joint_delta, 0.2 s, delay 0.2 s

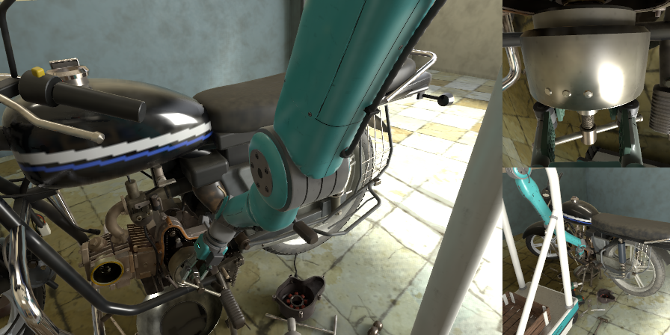R joints 18 19 33 44 -48 -30, 821 -45 378, 34 43 -84, -20 -83 -51, 41. Camera 257 211 1039, 65 -57 -49, -68 -73 -5

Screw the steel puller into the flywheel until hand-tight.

R364452635060512897500
